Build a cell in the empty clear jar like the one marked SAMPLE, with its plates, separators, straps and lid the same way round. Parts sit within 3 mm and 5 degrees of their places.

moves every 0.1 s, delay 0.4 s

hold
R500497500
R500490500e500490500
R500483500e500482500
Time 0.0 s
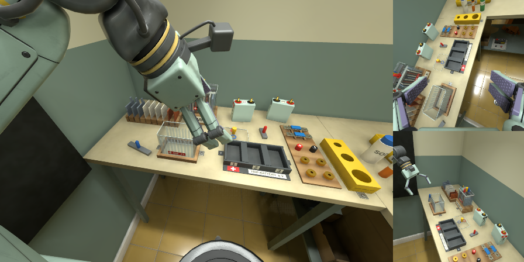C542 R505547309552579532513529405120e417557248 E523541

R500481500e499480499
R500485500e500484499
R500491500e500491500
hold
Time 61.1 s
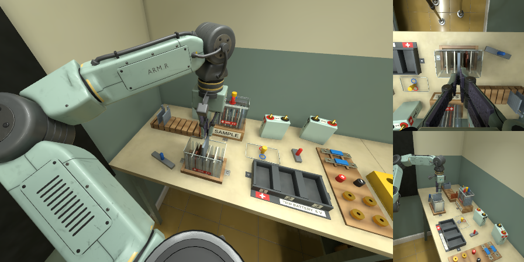C543 R506585335500600501405500532005e429543290 E498542

R500513500
R500507500
R500502500
hold
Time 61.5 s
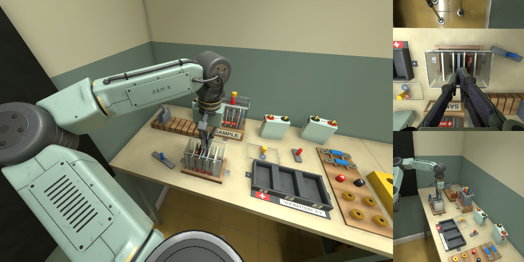C543 R506598336500600500405500531005e428548292 E498542

hold
R500500500500501500510
R500500500500501500506
hold
hold
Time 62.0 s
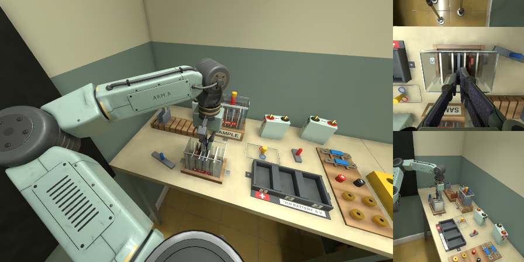C543 R506601336500600500405500531005e427550293 E498542

hold
hold
R500494500
R500487500
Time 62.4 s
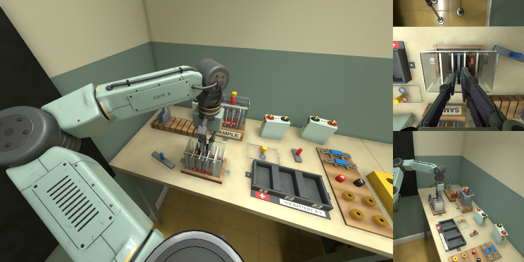C542 R506601336501600500405500532012e427551293 E498542

R498479502
R495474506500500500504e505488497
R487477517
R478484529
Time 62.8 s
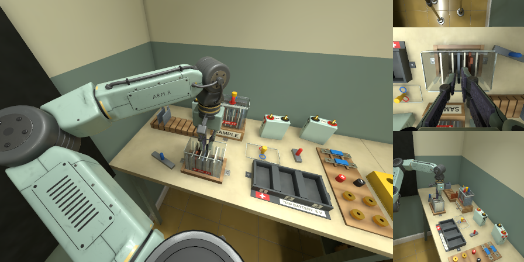C543 R506599336501600500405500532012e427550293 E498542

R473492536
R470498539e502505506
R470501539500500501500e503504507
R470502540e504506510
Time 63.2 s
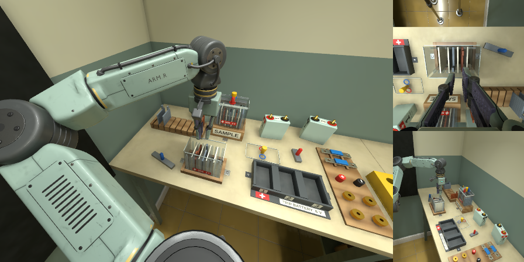C542 R502589341501600500405501532016e428547292 E498542

R470503540e505506511
R470503540e506506512
R470503540e508506513
R470503540e511506516
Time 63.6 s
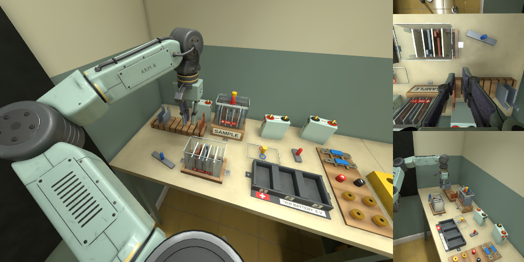C542 R489588358501600499405501532016e429549294 E498542

R470503540e513505517
R469503541e516504518
R470503540
R471504540
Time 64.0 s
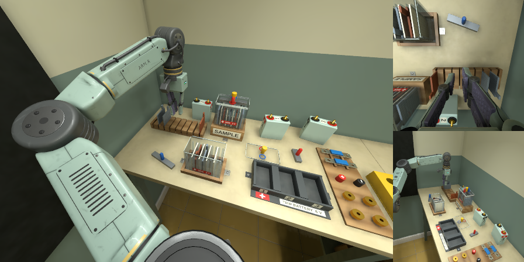C542 R476589376501600499405501532016e432552300 E498542

R474507537
R478511531
R486513520
R494512509
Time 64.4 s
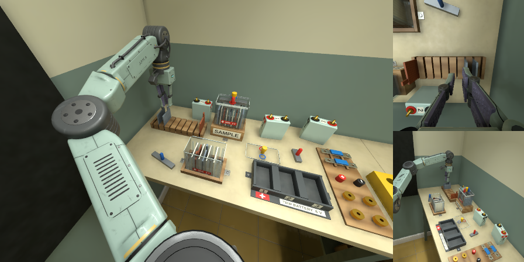C542 R462590394501600499405501532016e440555309 E498542

R498507503
R500502501
hold
hold
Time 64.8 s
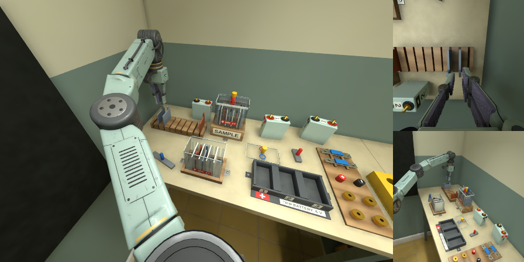C543 R455595404501600499405501532016e450558318 E498542

hold
R500505500
R500509501
R500511501
R501510501
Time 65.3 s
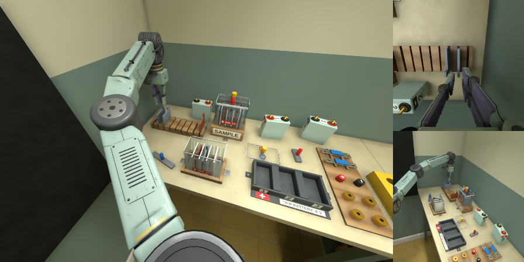C543 R454596405500600500405500532016e450559318 E498542

R501506500e497501497
R500502500e499497497
hold
R500499500500500500484
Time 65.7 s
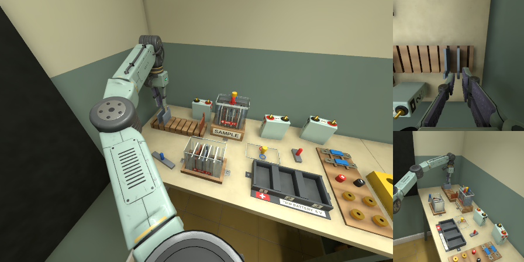C543 R454599405500600500405500532016e449561318 E498542

R500500500
hold
hold
hold
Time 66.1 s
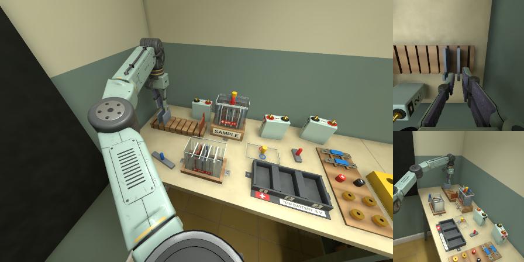C542 R454600405500600500405500532016e448561318 E498542

hold
hold
hold
R499495498
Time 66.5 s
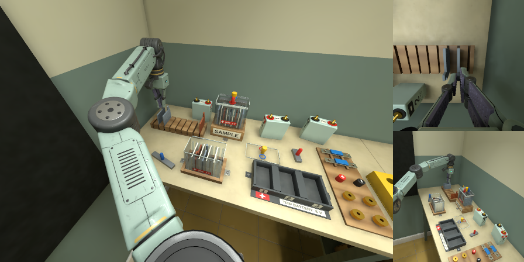C542 R454600405500600500405500532006e448561318 E498542

R499487496
R498475493
R497464490
R497457487
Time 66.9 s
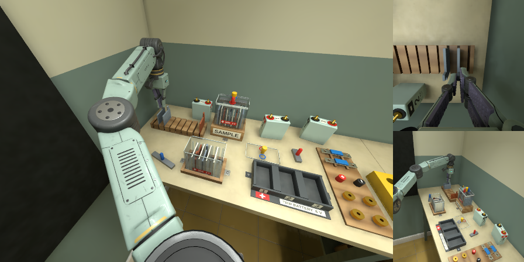C543 R454600405500600500405500532006e448561318 E498542

R499455484
R504457478501500500500e494477484
R511462471e485478477
R518474465501500499500e478485473
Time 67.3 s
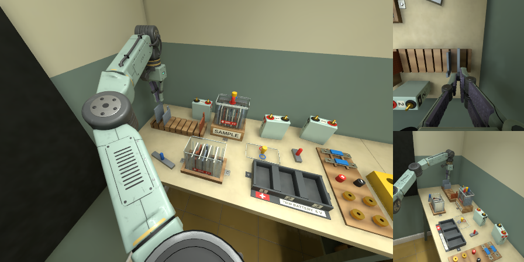C543 R453588402500600500405500532006e448556316 E498542

R524484463e476491471
R527492461501500499500e476494472
R529496460501500499500e478495473
R531499459501500499500e481497474
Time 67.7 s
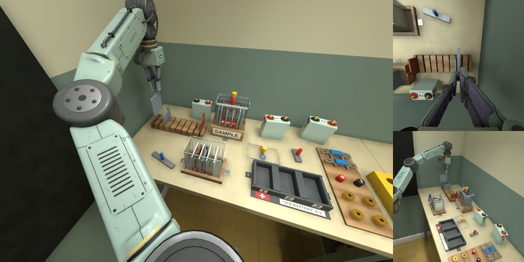C542 R456571391500600502405499532006e445547309 E498542

R531500461501500498500e485497478
R530500461e488497480
R530499460501500499500e490496481
R531499460501500499500e492496483
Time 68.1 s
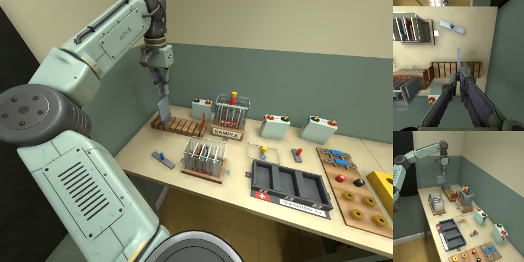C543 R468568373501600505405499532006e434543297 E498542

R531500461501500499500e494496484
R528502464501500499500e495497486
R524504469e496497489
R515507480500500499500
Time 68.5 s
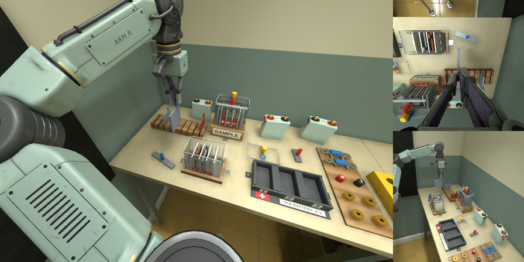C543 R481567356502600508405499532006e428541287 E498542

R508508490
R503506497
hold
hold
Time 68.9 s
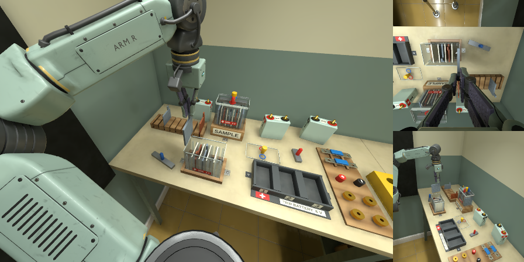C542 R492569341502599510405499532006e426539281 E498542

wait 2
R500502499500500499500
R500505499
R500506498
R500506498
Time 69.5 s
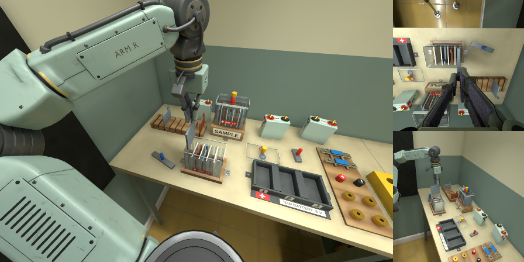C543 R493571340503599510405500532006e425540280 E498542

R500507500499500500500
R500509502497500501500
R502514504495500502500
R503519506493500502500
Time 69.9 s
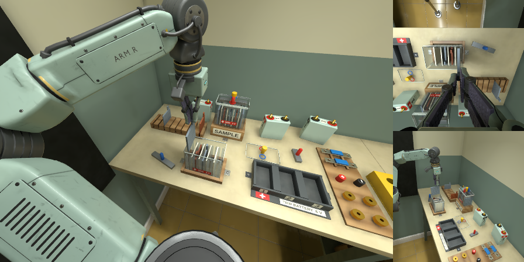C543 R493573339504599510405501532006e424541280 E498542

R502522506494500502500e503504511
R501524504496501501500e501505507
R501524501
R500523500500500500500
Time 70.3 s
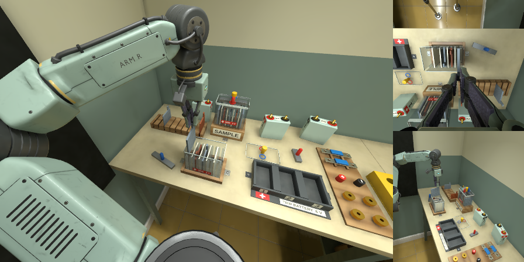C543 R494577340502600506405500532006e425543282 E498542

R500520500
R500515500
R500510500
R500505500
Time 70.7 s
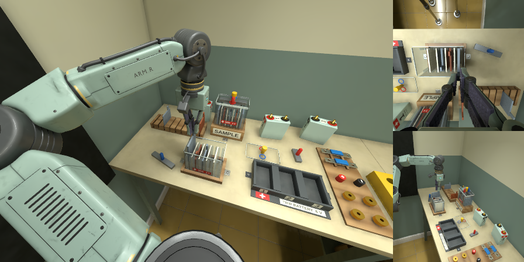C543 R494588342501600500405501532006e425545286 E498542

hold
R500500500
hold
hold
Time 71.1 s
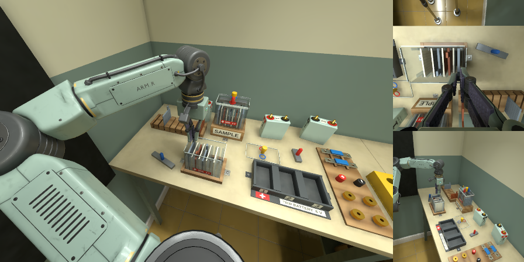C543 R494595342501600500405501532006e424549287 E498542

R500500500500500500510
R500500500500500500506
R500499500
hold
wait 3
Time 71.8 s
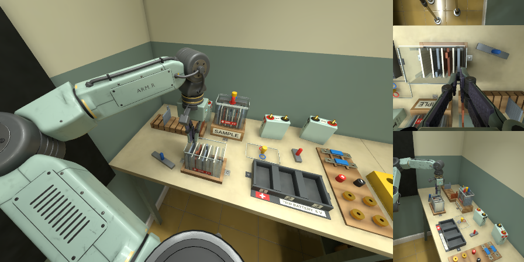C543 R494596342501600500405501532005e424550287 E498542

hold
hold
hold
hold
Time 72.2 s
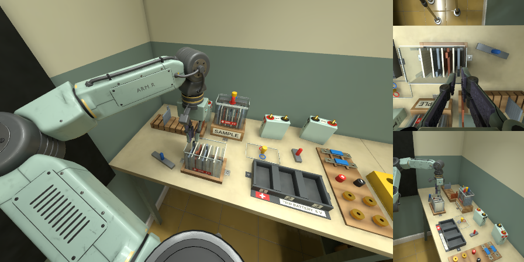C542 R494596342501600500405501532012e424549287 E498542

hold
R500494500
R500488501e503492498
R497483507
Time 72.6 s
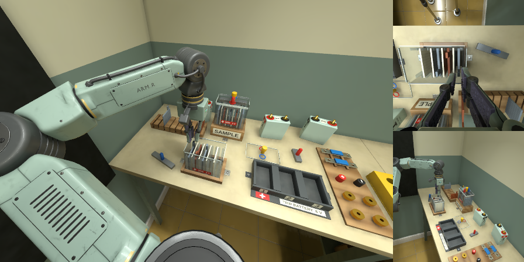C543 R494596342501600500405501532012e424549287 E498542

R492483514500500500504
R485488527
R479493538e507501513
R476498543e508503515
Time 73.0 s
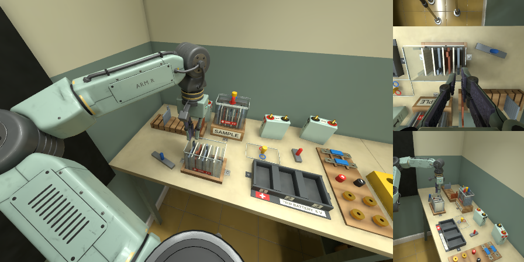C542 R494592342501600500405501532012e424548287 E498542

R475501545e509505517
R476504544501500501500e511507520
R475504545e513506521
R476503544e515506522
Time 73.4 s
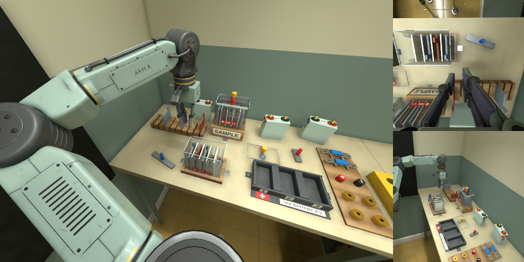C543 R487588356501600499405501532016e427547290 E498542

R475503545e517506523
R476504544e520506524
R476505544e524507526
R478508541e525508525
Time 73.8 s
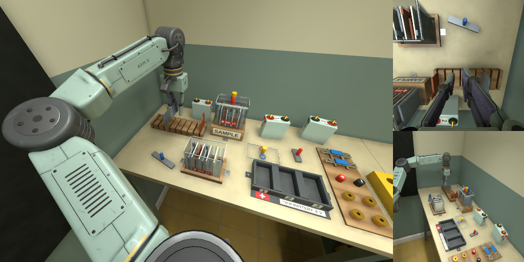C543 R476589375501600499405501532016e432550299 E498542

R481511535
R488512522
R495512510
R499507503
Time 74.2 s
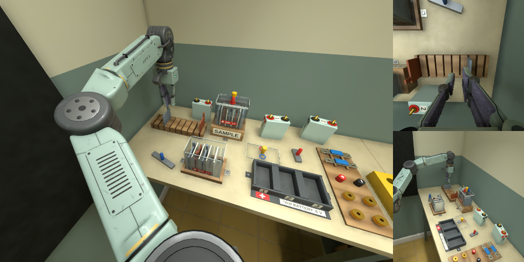C542 R466590394501600499405501532016e441553310 E498542

hold
hold
R500500500
hold
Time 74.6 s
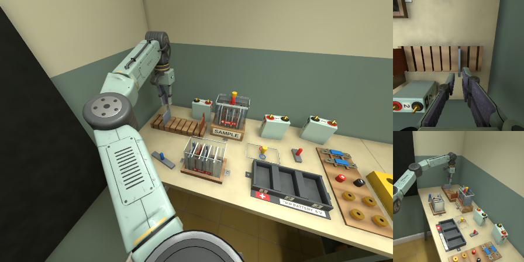C542 R462595403501600500405501532016e448557316 E498542

hold
R500505501
R500509501500500501500
R500511500
R500510500
R500506500
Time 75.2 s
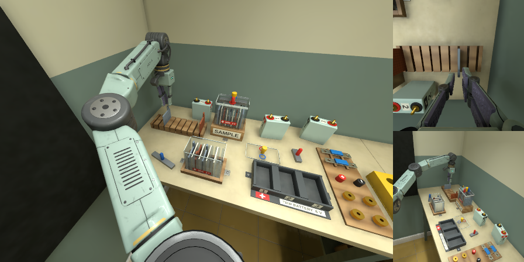C543 R462596402500600500405500532016e447557316 E498542

R500502500
hold
R499500500500500500484
hold
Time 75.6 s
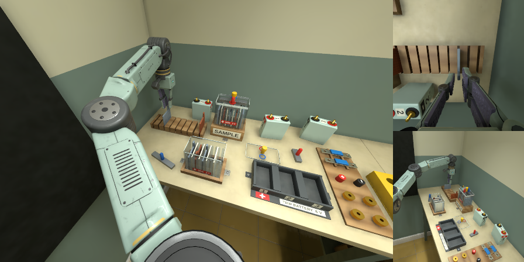C542 R462600403499600500405499532016e446559316 E498542

hold
hold
hold
hold
hold
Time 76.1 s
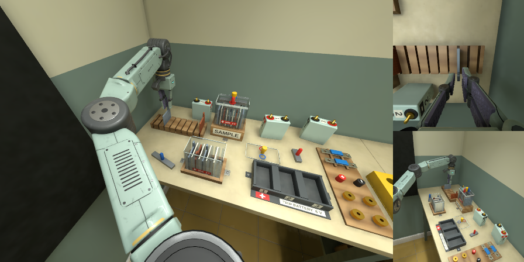C543 R462600403499600500405499532012e446560316 E498542

hold
R500494499
R500486498
R499472497
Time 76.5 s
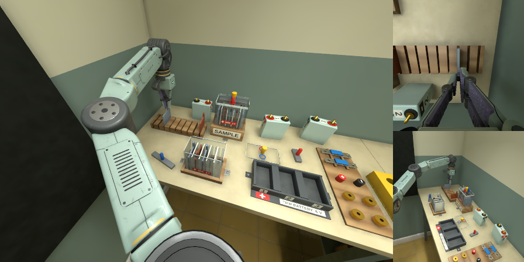C543 R462600403499600500405499532006e446560316 E498542

R499460495e511479499
R501453492e513475497
R504452488e511476495
R511457481501500500500e500478488
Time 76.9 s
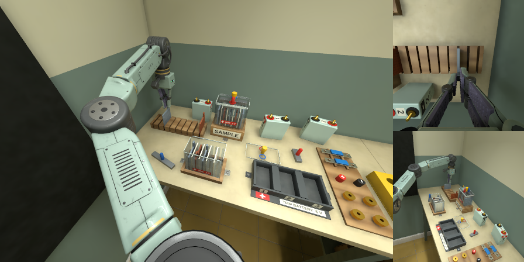C543 R462598402499600500405499532006e446558316 E498542

R519465473e490481481
R526477466501500499500e481486476
R531488463e479490476
R533495461500500499500e481493478
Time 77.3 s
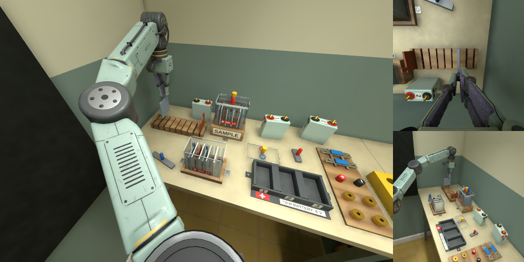C543 R462579399500600500405499532006e451549314 E498542

R535498460501500499500e482495479
R535499460e485495480
R534500460500500498500e489494483
R534500461501500498500e492494485
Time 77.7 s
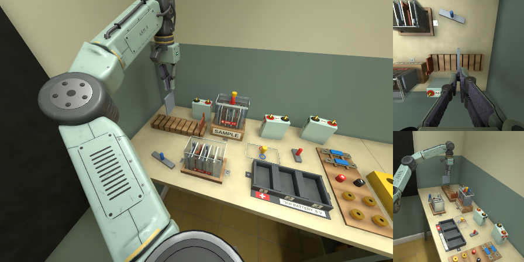C542 R473568385500600503405499532006e444542305 E498542

R534500462e493501493
R535499461501500499500e495506500
R535499460
R535500460501500499500
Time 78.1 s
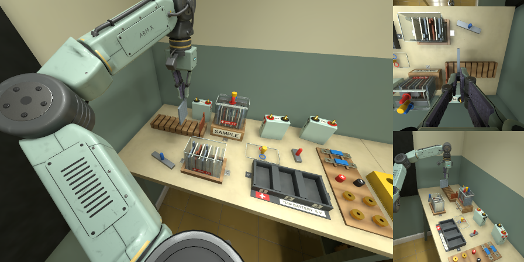C543 R487568367501600505405499532006e437539296 E498542

R535500460e502499501
R532501464501500499500e503505508
R528504469
R519507479500500499500
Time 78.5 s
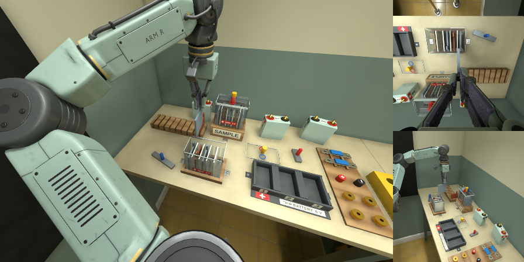C543 R502567350502600508405499532006e435539294 E498542

R509509489
R503506496
hold
hold
